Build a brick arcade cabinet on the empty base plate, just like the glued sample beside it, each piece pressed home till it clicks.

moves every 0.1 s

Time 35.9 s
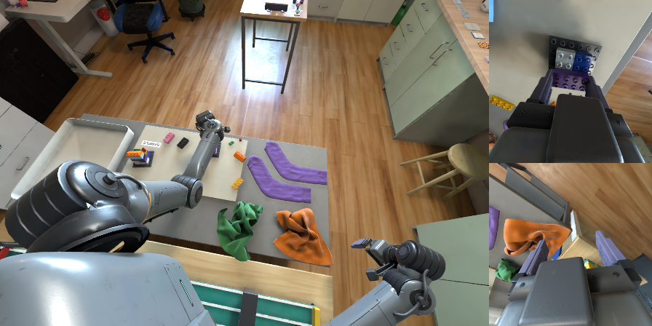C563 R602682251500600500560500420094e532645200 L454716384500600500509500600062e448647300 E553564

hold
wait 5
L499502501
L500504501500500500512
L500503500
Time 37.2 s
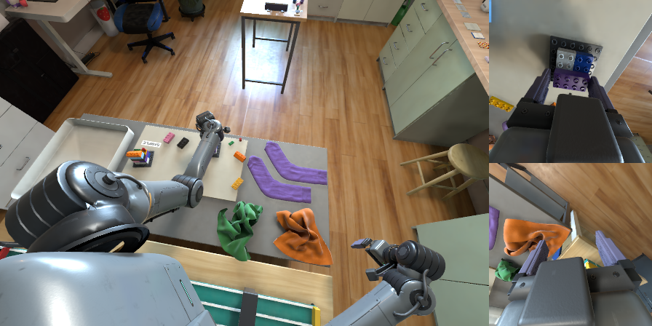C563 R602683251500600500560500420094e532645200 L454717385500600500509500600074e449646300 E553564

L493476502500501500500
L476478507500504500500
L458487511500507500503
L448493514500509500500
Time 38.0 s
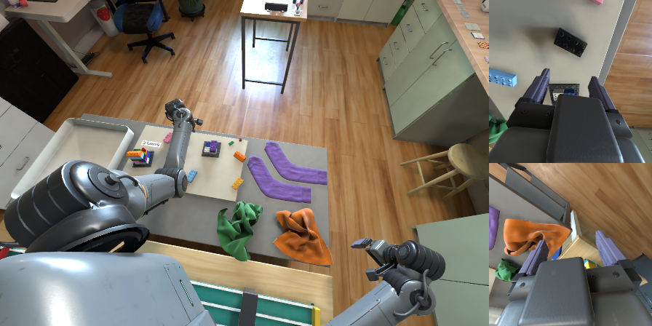C563 R602683251500600500560500420094e532645200 L420708394500600500529500596077e435644307 E553564

L447504514500509500500
L448507514500509500500
L451509513500509501500
L460510511500507501500
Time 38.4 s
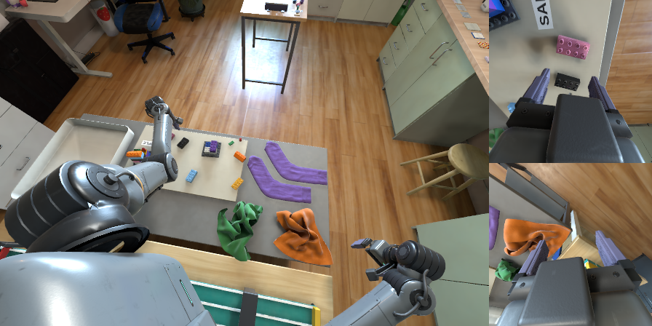C563 R602683251500600500560500420094e532645200 L397711400500600500543500590077e426638318 E553564

L470511508501504500500
L482511505501502500500
L491509502
L497506501
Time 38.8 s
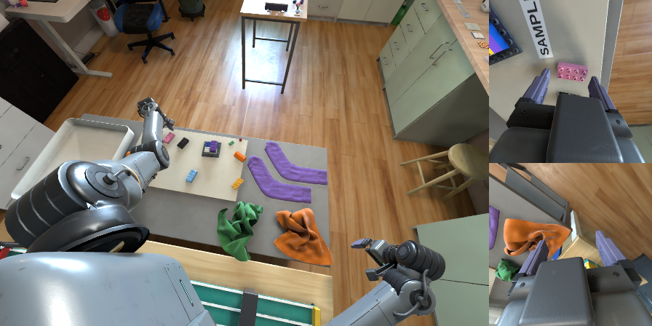C563 R602683251500600500560500420094e532645200 L388715402500600500547500588077e421632324 E553564

L500504500
L500503500
L500501500
hold
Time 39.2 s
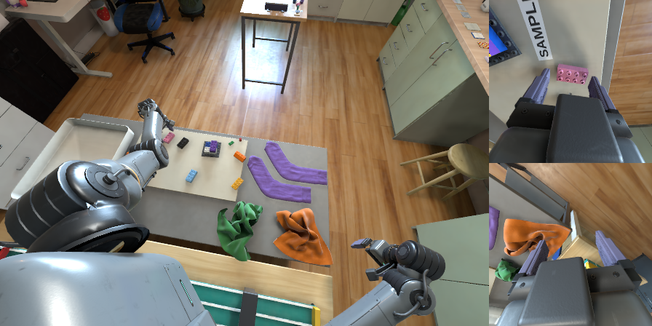C563 R602683251500600500560500420094e532645200 L388717402500600500547500588077e421632324 E553564

hold
L502507501
L503514502500499500500
L502513502
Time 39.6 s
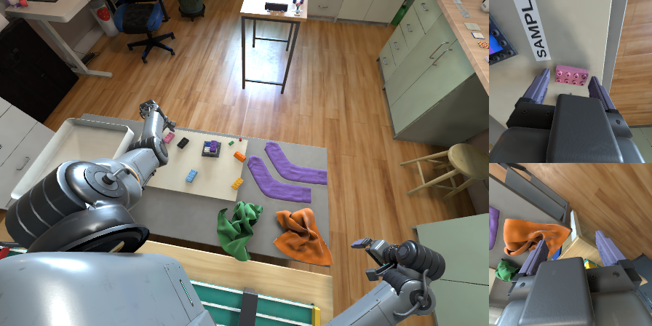C563 R602683251500600500560500420094e532645200 L388720403500600500546500589077e420630326 E553564

L501510502500499500477
L500507501
L500504500
hold
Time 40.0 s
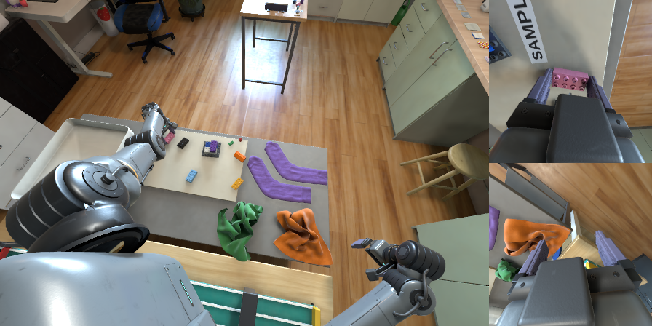C563 R602683251500600500560500420094e532645200 L389723403500600500545500589063e419627329 E553564

hold
L500501500500500500490
L500501500500500500490
L501499500
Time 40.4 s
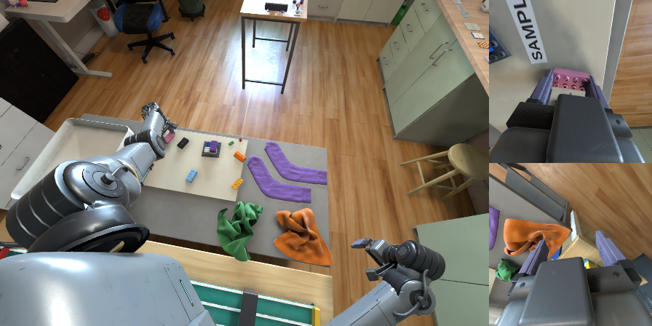C563 R602683251500600500560500420094e532645200 L389723403500600500545500589062e419627329 E553564

L506489498500499500500
L512479496500496500500
L526477491500493500500
L539478487499492500500
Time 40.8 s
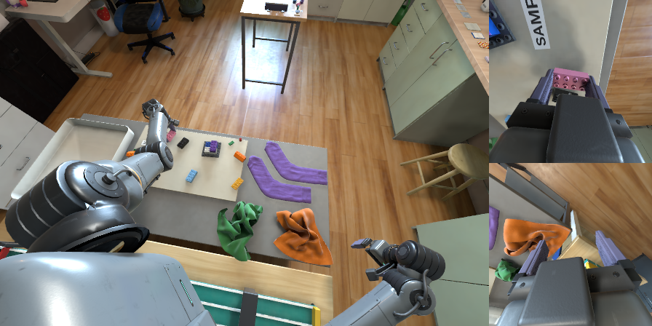C563 R602683251500600500560500420094e532645200 L392717402500600501541500591062e426635321 E553564

L548484485499491500500
L550489485500490500500
L550494484500490500500
L550498484499491500500
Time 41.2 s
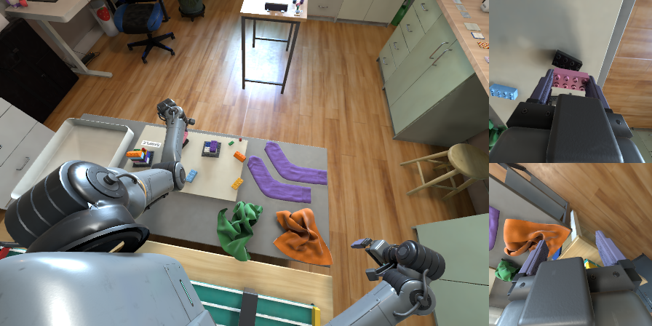C563 R602683251500600500560500420094e532645200 L416710395500600501526500596062e435643310 E553564

L550500485499491500500
L549502485500491499500
L545505486500492499500
L538507488500493500500
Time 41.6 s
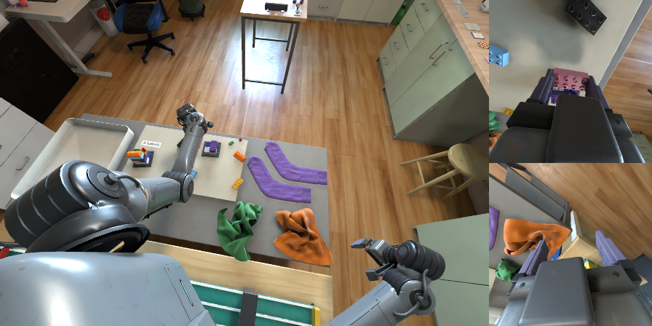C563 R602683251500600500560500420094e532645200 L437711388500600500513500599062e441646303 E553564

L526507492500495500500
L516507495
L508506498
L503504499
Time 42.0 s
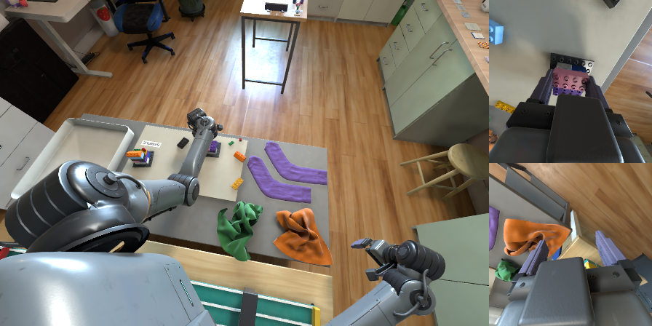C563 R602683251500600500560500420094e532645200 L446714385500600500509500600062e446646301 E553564

L501503500
L500503500
hold
hold
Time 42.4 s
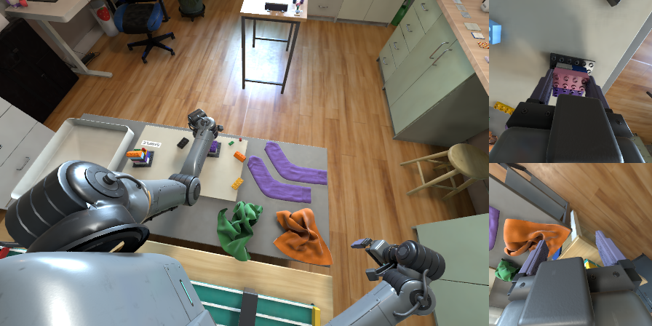C563 R602683251500600500560500420094e532645200 L446715385500600500509500600062e446646301 E553564

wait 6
L500501501
hold
L500502500
L500506498
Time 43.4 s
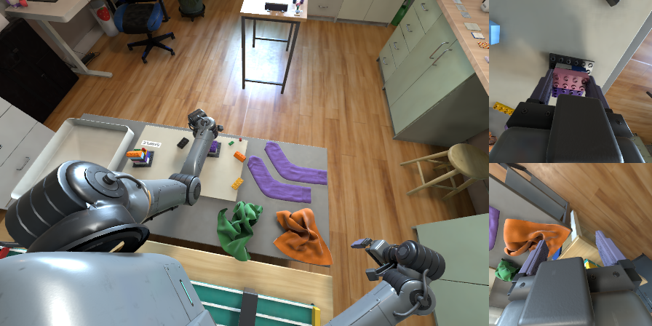C563 R602683251500600500560500420094e532645200 L446716386500600500509500600062e447646302 E553564

L501510496
L501514495
L500518494
hold
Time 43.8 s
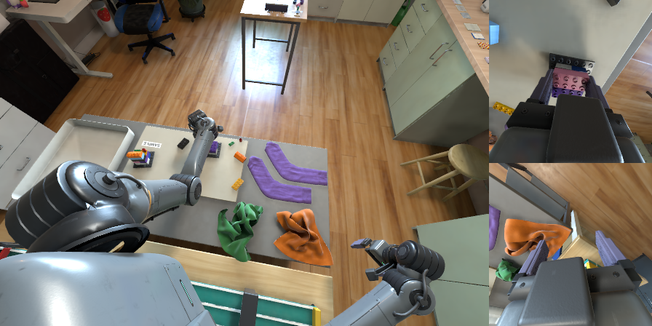C563 R602683252500600500560500420094e532645199 L446716386501600500509500600062e447646301 E553564

L500517494
L500510496
L500502499
L501501499
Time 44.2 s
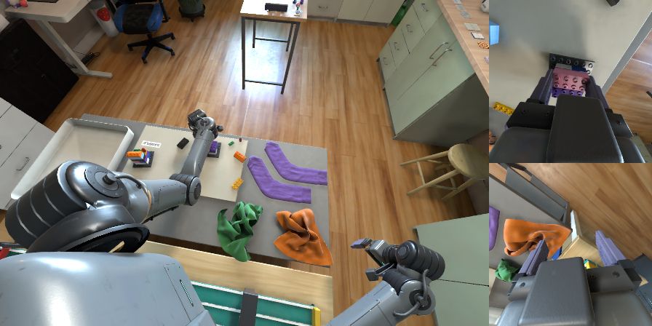C563 R602683251500600500560500420094e532645200 L446716386500600500509500600062e447646301 E553564

hold
hold
hold
hold
L500498500
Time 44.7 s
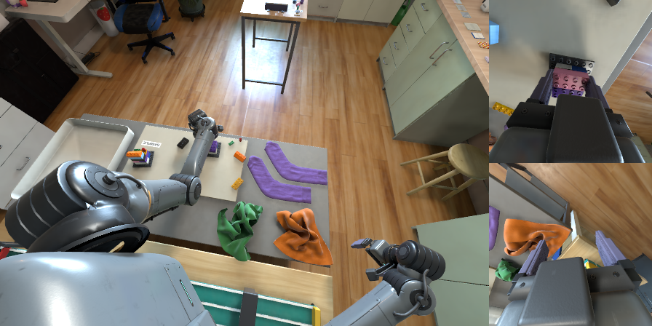C563 R602682251500600500560500420094e532645200 L446716386500600500509500600062e447646302 E553564

L500497500
L499497501
hold
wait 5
L500501500
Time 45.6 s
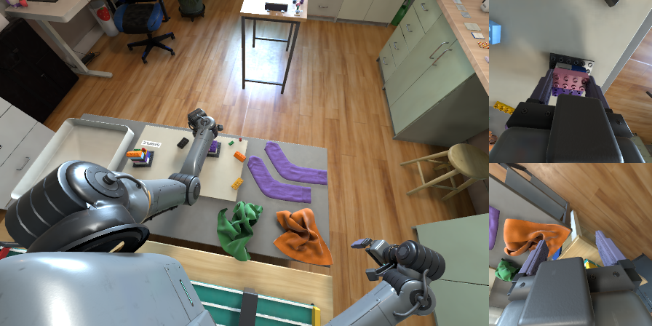C563 R602683251500600500560500420094e532645200 L446715386500600500509500600062e446646302 E553564

L501502500
L501503500
L500503500
L500506498
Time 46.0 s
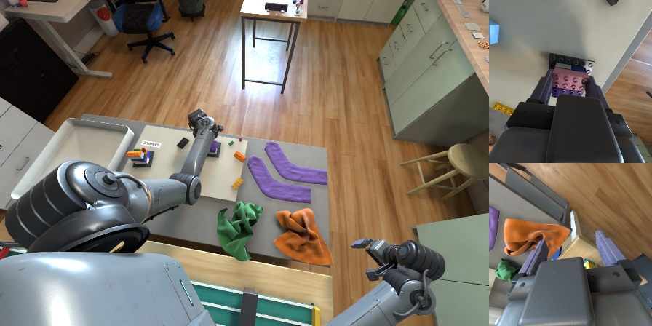C563 R602683251500600500560500420094e532645200 L446716386500600500509500600062e447646302 E553564

L500510496
L500513495
L500516494
L500514493
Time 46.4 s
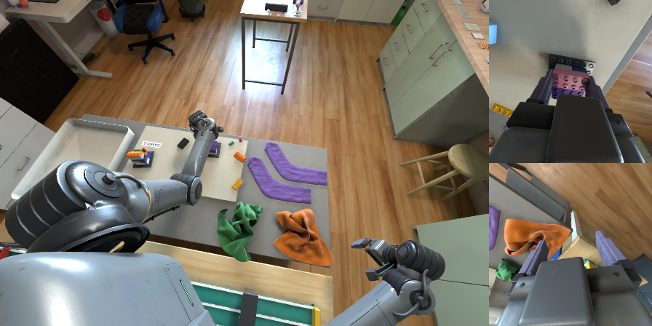C563 R602683252500600500560500420094e532645199 L446717386500600500509500600062e448646301 E553564

L500514494
L500508496
L500503498
L500502499
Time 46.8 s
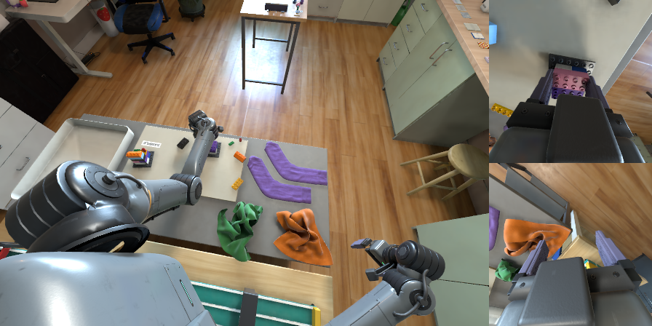C563 R602683251500600500560500420094e532645200 L446717386500600500509500600062e448646302 E553564

hold
hold
L500499499
L500497500
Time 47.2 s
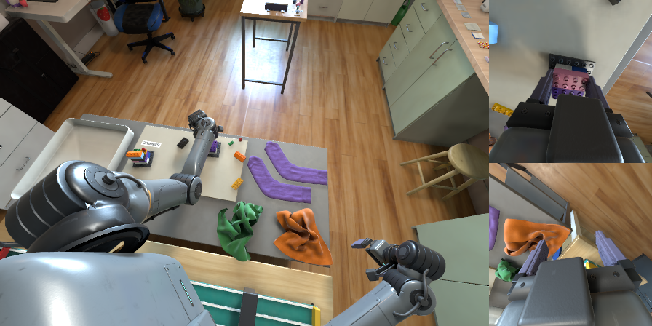C563 R602682251500600500560500420094e532645200 L446717386500600500509500600062e447646302 E553564

L499497501
hold
hold
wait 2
L500502500
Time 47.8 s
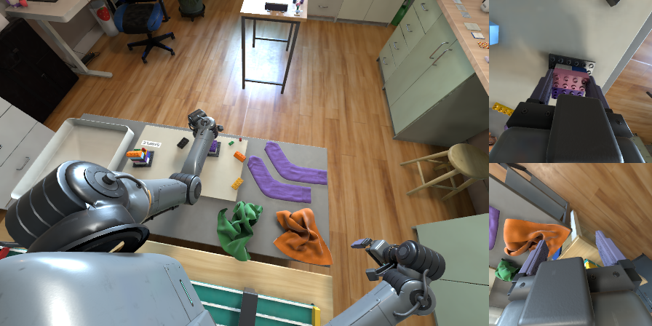C563 R602683251500600500560500420094e532645200 L446716386500600500509500600062e447646302 E553564

L501504500500500500512
L501503500
hold
hold
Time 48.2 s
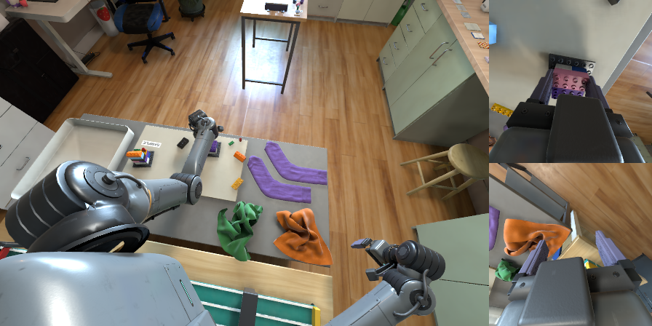C563 R602683251500600500560500420094e532645200 L446717386500600500509500600062e448646302 E553564

hold
hold
L499498500
L497488501500502500500
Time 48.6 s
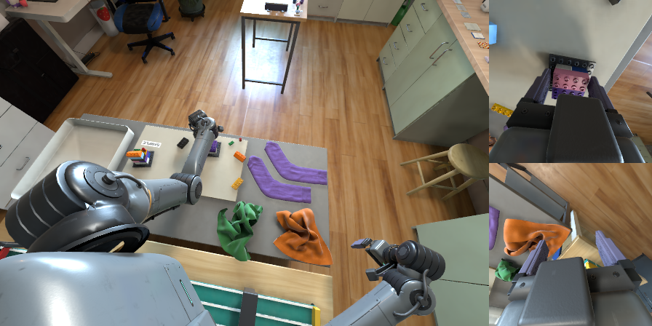C563 R602683251500600500560500420094e532645200 L446717386500600500509500600074e448646302 E553564

L492478502500504500500
L477479505500509500500
L462486508500514500503
L454495510499517500500
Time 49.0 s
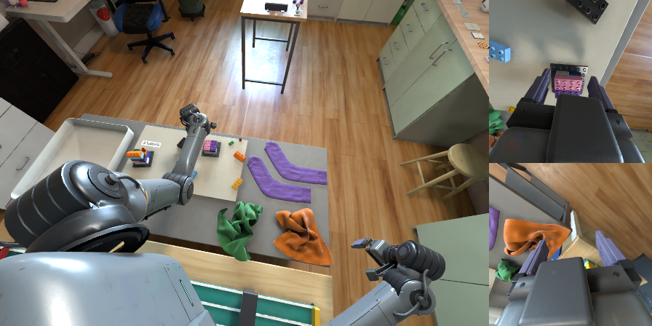C563 R602683251500600500560500420094e532645200 L436709388500600500522500597074e439647302 E553564

L453502511500518500500
L455508510500517500500
L459512508500515500500
L469512507500512500500
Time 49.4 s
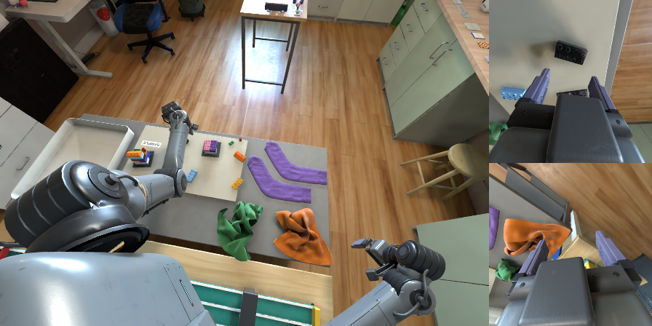C563 R602683251500600500560500420094e532645200 L416712392500600500547500588077e434645307 E553564

L480511505500508500500
L488509502
L494508500
L498506500
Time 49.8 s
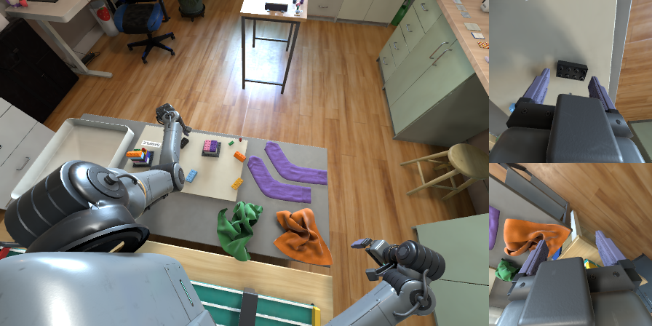C563 R602683251500600500560500420094e532645200 L410716393500600499553500585077e433643310 E553564

L500503501
hold
L500500500
hold
hold
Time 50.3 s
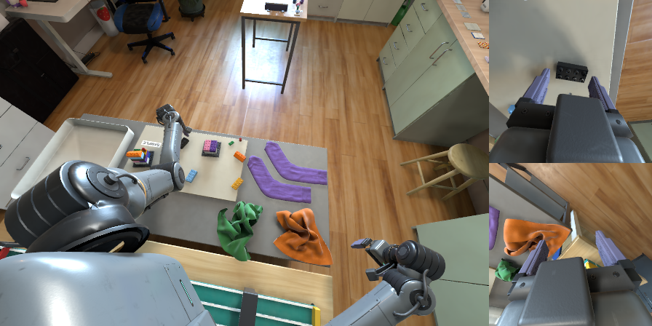C563 R602683251500600500560500420094e532645200 L410717394500600500553500585077e433643310 E553564

hold
L500507501
L500514502
L500513502
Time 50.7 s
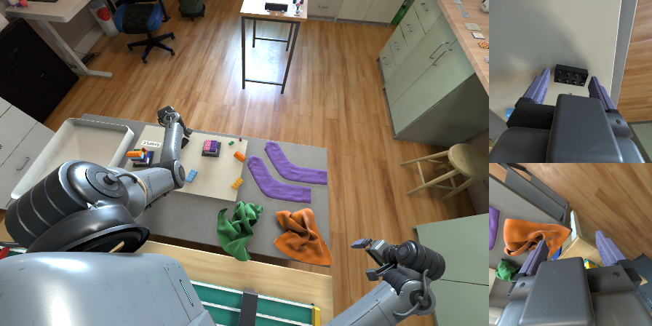C563 R602683251500600500560500420094e532645200 L410721394500600499553500585077e433642312 E553564

L500510501501500500477
L500507500
L500505499
L500502500
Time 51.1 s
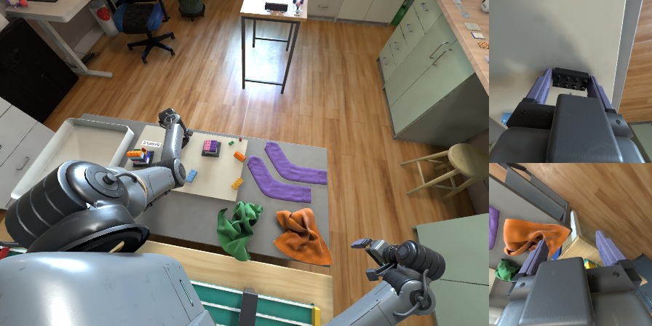C563 R602683251500600500560500420094e532645200 L410723394500600500553500585063e434642313 E553564

hold
L500500500500500500490
L500500500500500500490
L501498500500501500490
L503490499500505500500
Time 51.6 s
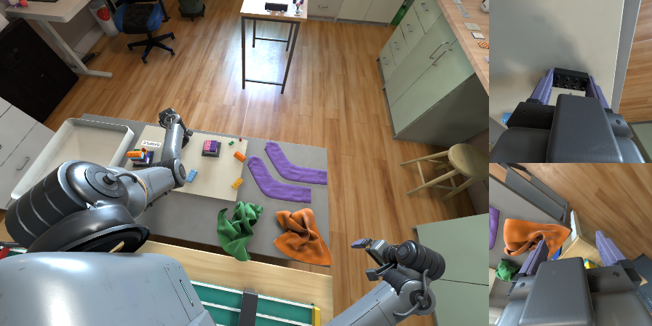C563 R602683251500600500560500420094e532645200 L410723394500600500554500584062e434642312 E553564

L505482498499510500500
L510479496499515500500
L515480495500517500500
L519484494500518500500
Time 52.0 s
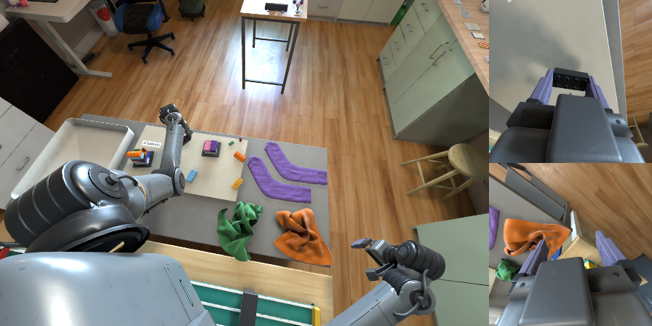C563 R602683251500600500560500420094e532645200 L415714392500600500572500569062e433645307 E553564

L521487494500518500500
L521489493500518500500
L522491493500518500500
L523493492500518500500
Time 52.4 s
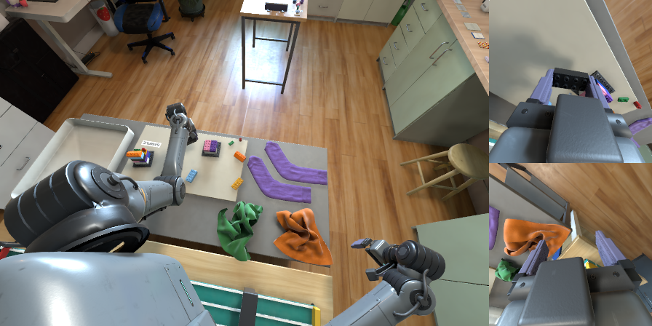C563 R602683251500600500560500420094e532645200 L425709389499600500589500546062e434647301 E553564

L524494493500518499500
L524495493499518499500
L524496493500518500500
L524498492500518500500
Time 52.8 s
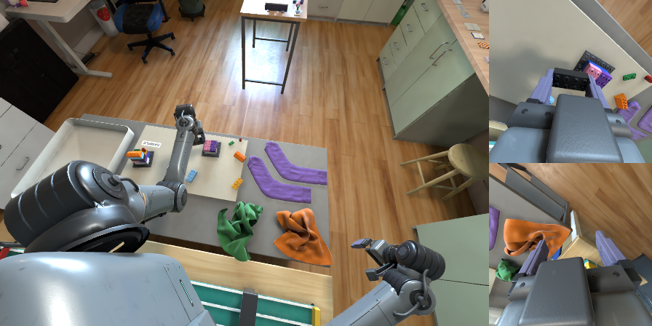C563 R602683251500600500560500420094e532645200 L436707386500600500598500520062e436649296 E553564

L525500491500518500500
L524501493500518500500
L523503493500517500500
L519504494500511500500
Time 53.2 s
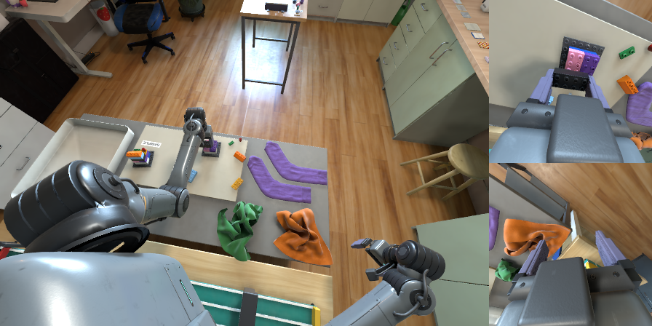C563 R602683251500600500560500420094e532645200 L447708383499600500600501494062e437650293 E553564

L514506496500505499500
L508506498
L504504499
L501503500
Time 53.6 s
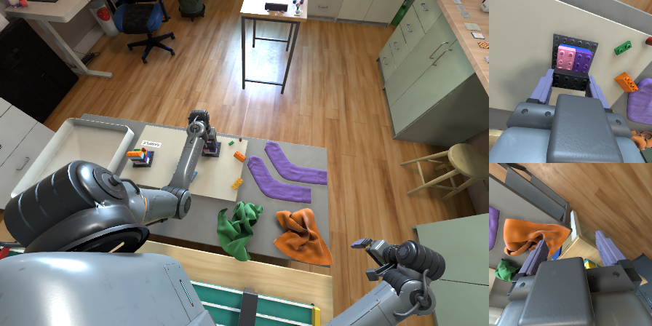C563 R602683251500600500560500420094e532645200 L450710382500600500600500491062e439650292 E553564

L500503500
hold
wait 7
L501500501
L501501501
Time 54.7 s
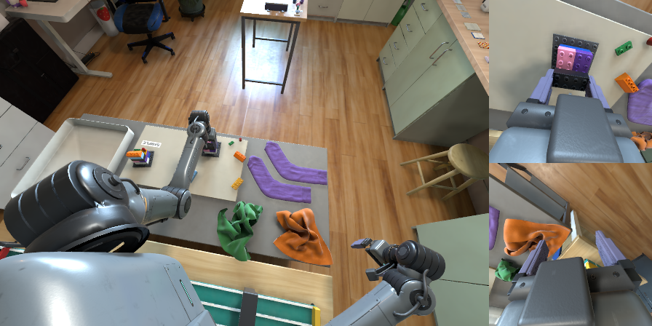C563 R602683251500600500560500420094e532645200 L450711382500600500600500491062e439650292 E553564

hold
L500502500
L500503499
L500506498
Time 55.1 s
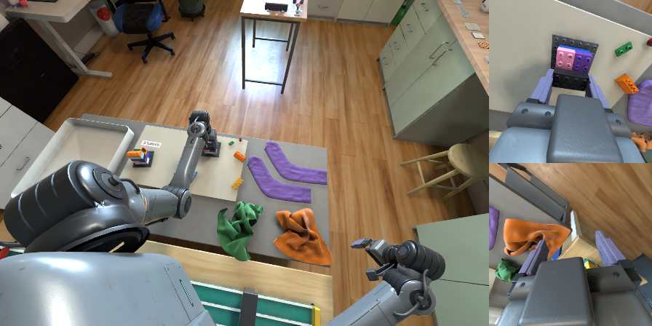C563 R602683251500600500560500420094e532645200 L450711382500600500600500491062e439650292 E553564

L500510496
L499513495
L499516494
hold
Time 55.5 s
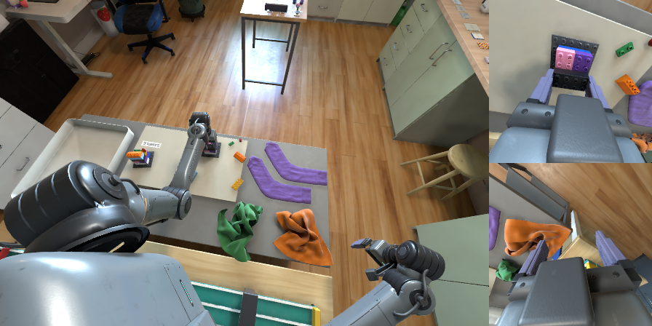C563 R602683252500600500560500420094e532645199 L450712382501600501600500491062e439650291 E553564

L499513494
L500506497
L500498499
L500497500
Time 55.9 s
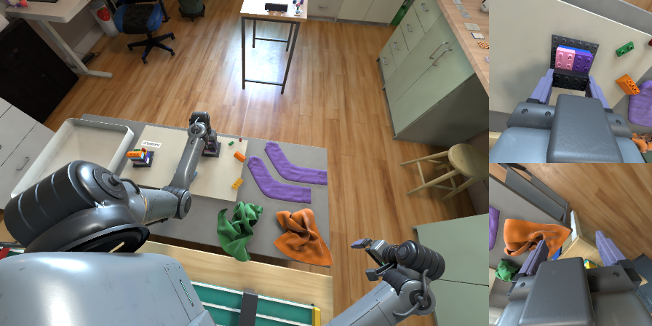C563 R602683251500600500560500420094e532645200 L450712381500600500600500491062e439650292 E553564

L500497501
hold
hold
L500500500
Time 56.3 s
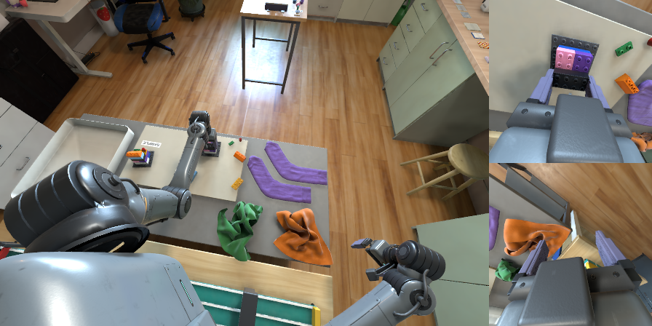C563 R602682251500600500560500420094e532645200 L450711382500600500600500491062e439650292 E553564

hold
hold
hold
L500502500
L500504500500500501512
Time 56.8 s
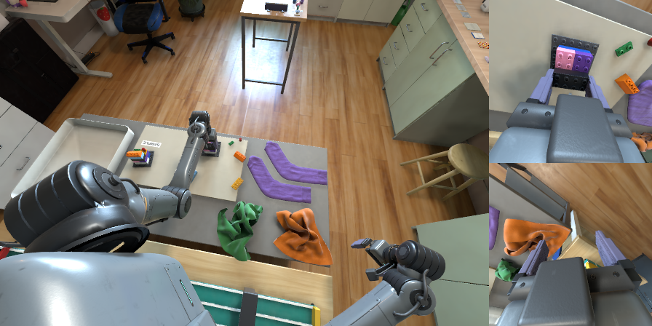C563 R602683251500600500560500420094e532645200 L450712382500600500600500491062e439650292 E553564

hold
hold
hold
hold
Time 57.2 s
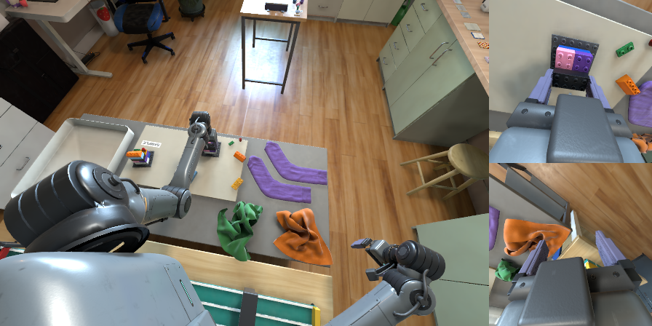C563 R602683251500600500560500420094e532645200 L450712382500600500600500491072e439650292 E553564

L500501500
L500498500
L500487500
L502478497500498500500
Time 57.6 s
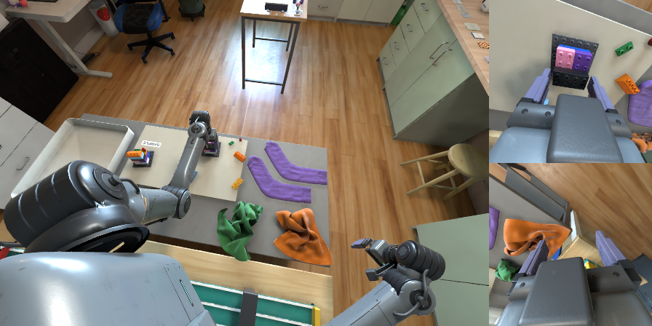C563 R602683251500600500560500420094e532645200 L450710382500600500600500491074e438650292 E553564

L511480487500493500500
L520487475500487500503
L523494469499483500500
L523498470499482499500
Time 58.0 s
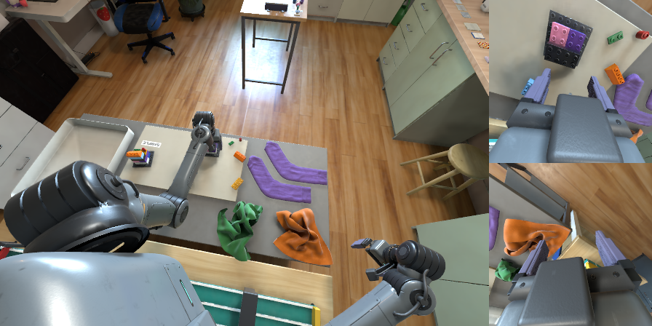C563 R602683251500600500560500420094e532645200 L457704372500600500600500509074e437652285 E553564

L523499471500482500500
L524501470500482500500
L524503470500482500500
L524503471500483500500
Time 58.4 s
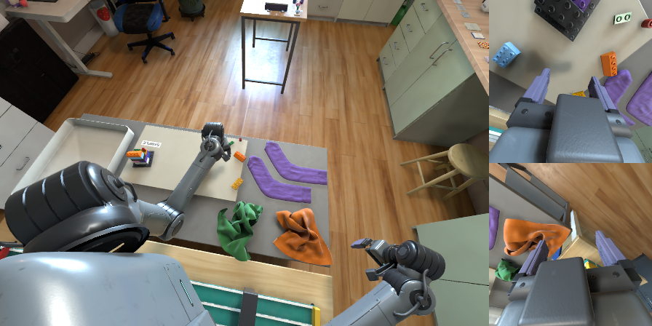C563 R602683251500600500560500420094e532645200 L468704359500600500593500536077e433653277 E553564

L523504471500483500500
L523506471499482499500
L523509471499482499500
L523510472500482500500
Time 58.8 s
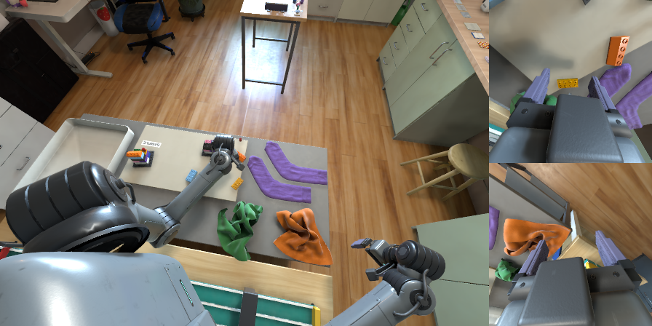C563 R602683251500600500560500420094e532645200 L478707346500600500580500561077e430653273 E553564

L521514473500482500500
L519518475500484500500
L515520482500490500500
L508520490500495500500
